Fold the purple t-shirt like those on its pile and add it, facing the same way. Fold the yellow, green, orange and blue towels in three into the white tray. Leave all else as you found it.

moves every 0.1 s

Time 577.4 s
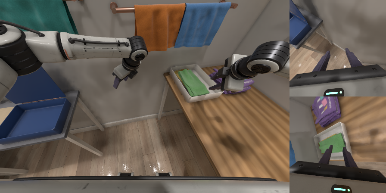C550 R585589345516582554478557421044e628535255 L462596355457585531558500581066e425525304 E500550

B496500509
R501501500 L501500501
hold
hold
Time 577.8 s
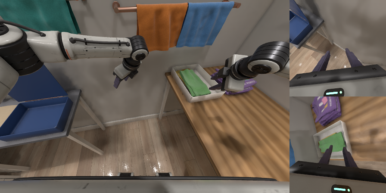C551 R586589345516583554478556421044e628535255 L462596355457585530558500582066e424525302 E500550

hold
R495499503503499500500 L502499501504500498500
R491498506506498500500 L504498502508501496497
R489497507508498499500 L504497502509501496500
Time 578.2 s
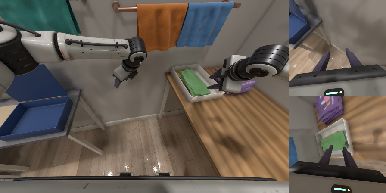C551 R583588347515579559479561424044e628535255 L463595356460584537558492581066e422525302 E500550

R488497508508498499500 L505496502509500496500
R487497508508498500500 L505496503510500495500
R487497508509498500500 L505496504511501495497
R486497508509497500500 L506496503511501495500
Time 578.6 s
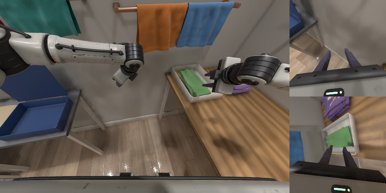C551 R578587350514570570482571432044e628537257 L465593357467579551558475578060e418524301 E500550

R487496509509497499500 L507496503511501495500
R487496509510497499500 L506496503512501495500
R486496509510498500500 L506495504512501495497
R486495510510498500500 L508495504512501494500
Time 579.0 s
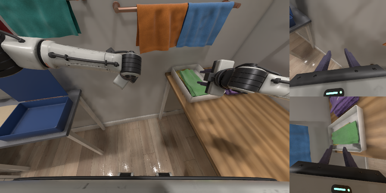C551 R571585354511559580485581443044e627539259 L468591359474571565556456570057e415525300 E500550

R486496510510497499500 L508495504513500494500
R487495510511497499500 L507494504513500494500
R487494510511497499500 L508494505513501494496e500501500
R486495510511497500500 L509494505514501494500
